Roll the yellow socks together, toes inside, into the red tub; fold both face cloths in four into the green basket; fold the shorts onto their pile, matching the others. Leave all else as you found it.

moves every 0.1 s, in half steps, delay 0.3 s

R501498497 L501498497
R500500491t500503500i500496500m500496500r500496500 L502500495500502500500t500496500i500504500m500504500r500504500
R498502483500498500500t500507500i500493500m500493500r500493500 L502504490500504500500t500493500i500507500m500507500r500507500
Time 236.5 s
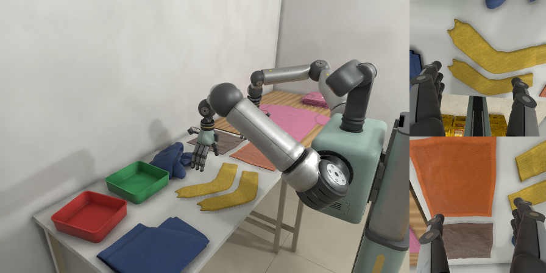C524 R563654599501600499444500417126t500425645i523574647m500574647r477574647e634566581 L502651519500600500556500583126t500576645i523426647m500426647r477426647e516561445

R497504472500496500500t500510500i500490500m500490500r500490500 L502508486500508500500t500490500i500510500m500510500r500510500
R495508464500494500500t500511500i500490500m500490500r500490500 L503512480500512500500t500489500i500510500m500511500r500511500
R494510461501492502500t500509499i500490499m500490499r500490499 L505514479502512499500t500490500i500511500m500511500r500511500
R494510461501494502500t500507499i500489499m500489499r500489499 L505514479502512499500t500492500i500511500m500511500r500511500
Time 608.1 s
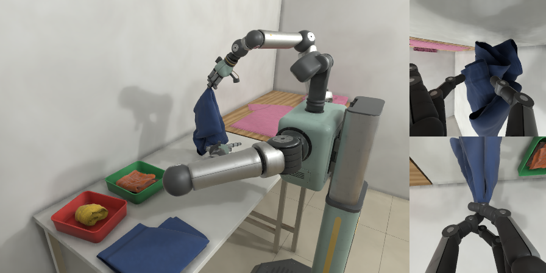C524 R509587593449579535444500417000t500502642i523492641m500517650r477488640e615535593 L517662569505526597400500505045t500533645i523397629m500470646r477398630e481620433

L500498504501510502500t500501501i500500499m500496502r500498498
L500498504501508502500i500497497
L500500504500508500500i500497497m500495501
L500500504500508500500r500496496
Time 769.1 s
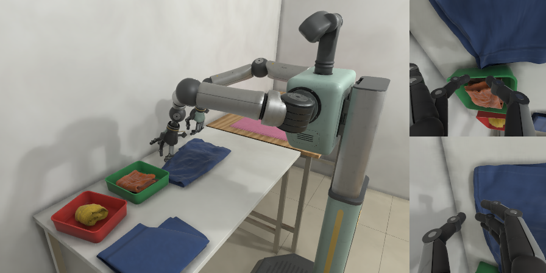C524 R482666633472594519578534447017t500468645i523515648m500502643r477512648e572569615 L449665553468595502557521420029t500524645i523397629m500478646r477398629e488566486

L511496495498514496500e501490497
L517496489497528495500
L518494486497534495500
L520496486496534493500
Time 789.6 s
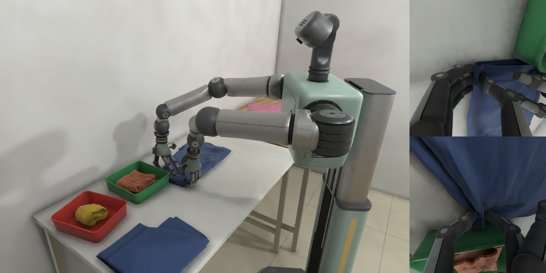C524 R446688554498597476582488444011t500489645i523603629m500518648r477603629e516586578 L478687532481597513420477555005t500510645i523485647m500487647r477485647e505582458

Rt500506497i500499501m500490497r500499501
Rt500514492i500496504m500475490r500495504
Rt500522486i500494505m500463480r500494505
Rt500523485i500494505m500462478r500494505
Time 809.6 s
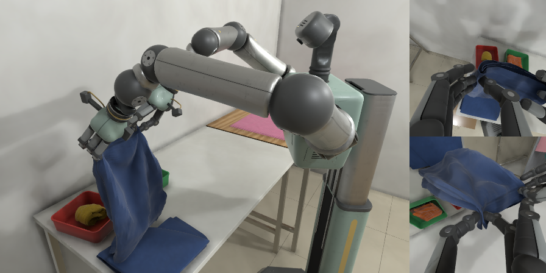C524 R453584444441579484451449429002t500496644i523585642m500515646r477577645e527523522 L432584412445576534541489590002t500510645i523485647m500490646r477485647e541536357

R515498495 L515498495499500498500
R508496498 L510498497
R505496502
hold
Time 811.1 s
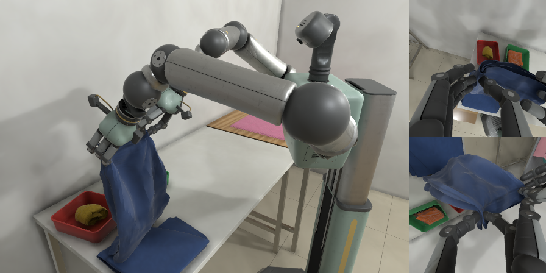C524 R459584439442579483451449429002t500496644i523586642m500515646r477577645e528523521 L438585408447578533541489591002t500510645i523485647m500490646r477485647e545539353

R537502479497498499500 L535504480
R535504480496498497500 L536504482498500496500
R533504481 L533504481e510524484
R530504485497498499500 L529502483498500496500e506524486
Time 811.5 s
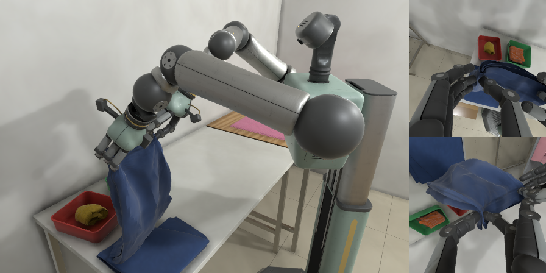C524 R465586435442579481452448429002t500496644i523586642m500515646r477577645e528523520 L444586404448579532540490591002t500510645i523485647m500490646r477485647e549542350

R524502490 L522502486e507514492
R515500495 L515498495
R509498500499500498500
hold
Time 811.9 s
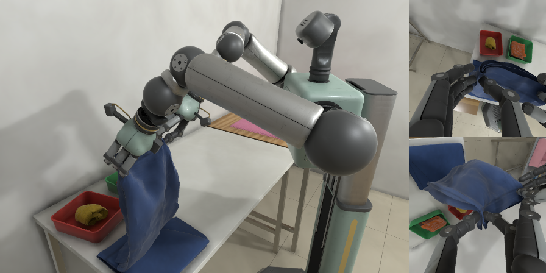C524 R472587430443580479452447430002t500496644i523586642m500515646r477577645e529523518 L451587399449580532540489591002t500510645i523485647m500490646r477485647e553547346

hold
hold
L504498503
hold
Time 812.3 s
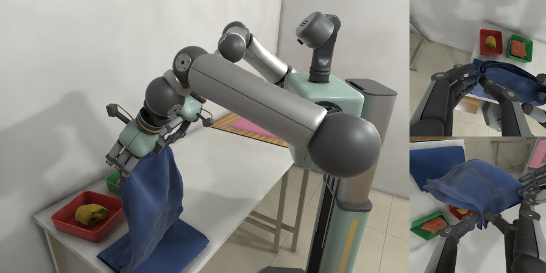C524 R473587430444580479452448430002t500496644i523586642m500515646r477577645e529523517 L451587399450580531540489591002t500510645i523485647m500490646r477485647e553547346

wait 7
R505498502 L507498501500498500500
R512500501 L512500501
R520504499497500499500 L517504498499500498500
R525508496 L525508496
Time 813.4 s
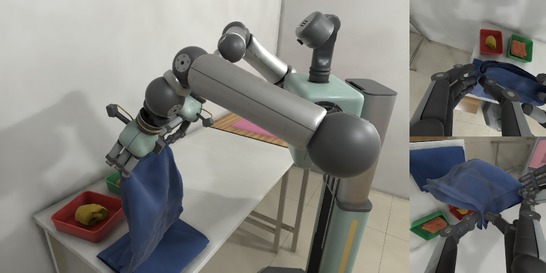C524 R473587430444580479452448430002t500496644i523586642m500515646r477577645e529523517 L451587399450581531540489591002t500510645i523485647m500490646r477485647e553548345

R529512494499498498500 L530512494498498496500
R532518493498496496500 L532516493498498496500
R531522491e496506496 L529522490498498496500
R526528489496498496500e494508492 L525526487497500495500
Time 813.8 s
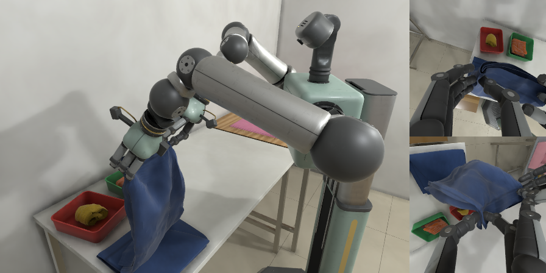C524 R477589429445580478452447430002t500496644i523586642m500515646r477577645e528524517 L455589398450581531539489591002t500510645i523485647m500490646r477485647e556550344

R523532488496498496500 L525530487496502493500
R521536489497496495500 L523536488496500493500
R519536488 L519538488497500495500
R520538490496498497500 L519538488497502495500
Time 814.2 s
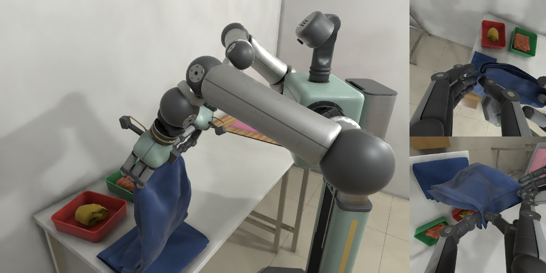C524 R482595426447581475452447430002t500496644i523586642m500515646r477577645e527525517 L461595395453584529538489592002t500510645i523485647m500490646r477485647e558554341

R520540490496498497500 L517538489496502493500
R516540492496498497500 L516540492496500493500
R513538491496498497500 L514538493497500495500
R514538493498498496500 L512538494497500495500
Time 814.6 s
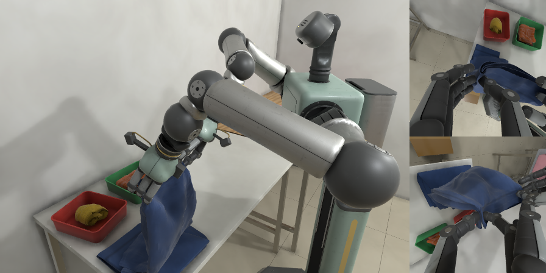C524 R486602424450582473452447430002t500496644i523586642m500515646r477577645e525529515 L464603392457586528538489592002t500510645i523485647m500490646r477485647e560558340

R512536494499498498500 L510536493497500495500
R511536495499498498500e495518489 L510534493497500495500
R509530495e495514491 L509530495
R507524496497500499500e495514494 L507522496499500498500
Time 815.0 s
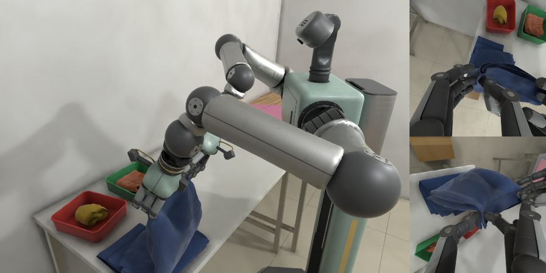C524 R489613421452583471452447430002t500496644i523586642m500515646r477577645e522535513 L467613389462589526538490592002t500510645i523485647m500490646r477485647e560561339

R505514497 L506514499499500498500
R503508501 L503508501
hold
hold
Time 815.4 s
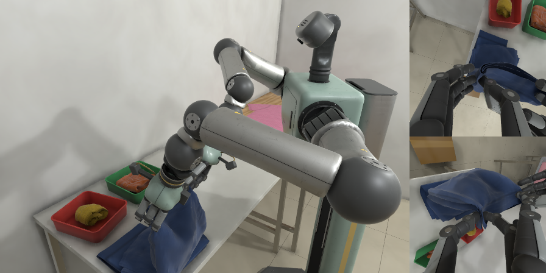C524 R490620419453583469452447430002t500496644i523586642m500515646r477577645e521537512 L469620388464590525538489592002t500510645i523485647m500490646r477485647e560563339

hold
hold
hold
hold
R502500504 L502500504
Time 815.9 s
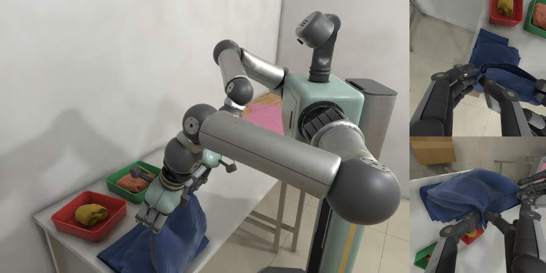C524 R490620419453583469452447430002t500496644i523586642m500515646r477577645e521538512 L469620388464590525538490592002t500510645i523485647m500490646r477485647e560563339

R500504504499500498500 L500504504499502498500
R496510506 L497508504
R493514508499498498500 L494514505499500498500
R490520507501498497500 L491520509498500496500
R488524511 L486524512498500496500
R482528514501500497500 L480528514498500496500
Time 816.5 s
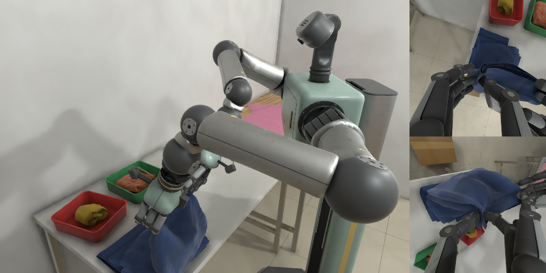C524 R489622420454583469451447430002t500496644i523586642m500515646r477577645e520539512 L468622388465590525538489592002t500510645i523485647m500490646r477485647e559563339

R476532519501500497500 L476532519498500496500
R471534522504500498500 L471532523498502496500
R468534525504500498500 L470532524498502496500
R467530523504500498500e492516506 L467532523498502496500
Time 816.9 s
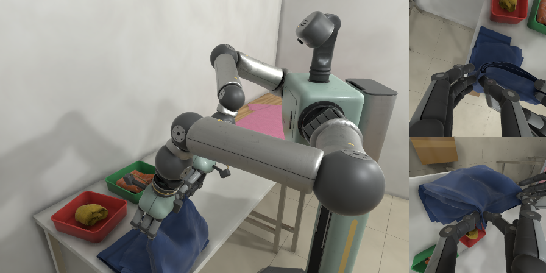C524 R486627422456584470451449429002t500496644i523586642m500515646r477577645e518542514 L464628390468592524538489592002t500510645i523485647m500490646r477485647e554560341

R466532526504500498500e492516506 L466532526498504496500
R466530526504500498500 L466530526498504496500
R464530527503500496500 L466530526498502496500
R466532526503500496500 L466530526499502498500
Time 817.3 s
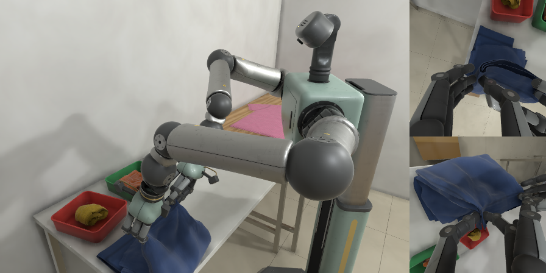C524 R477636427458586472450452427002t500496644i523586642m500515646r477577645e515547516 L456637395472593523539489591002t500510645i523485647m500490646r477485647e542556348

R466534526504500498500 L466532526499504498500
R468534525504500498500 L468532525499504498500
R470532524504500498500 L470534524499504498500
R470534524504500498500 L470534524499504498500
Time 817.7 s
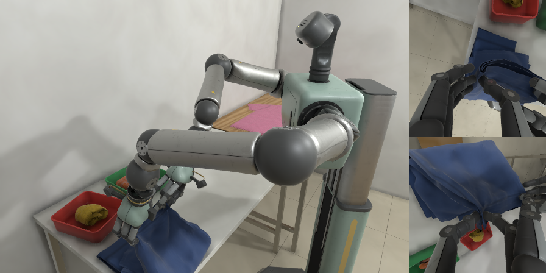C524 R470643432460588474449455426002t500496644i523586642m500515646r477577645e513551518 L449643400475594523541489591002t500510645i523485647m500490646r477485647e534556354

R468534525504502498500e496522488 L468534525499504498500
R467534523505502497500 L468534525497504499500
R467534523505500497500 L468534525497506499500
R468536525503500496500 L467534523499504498500
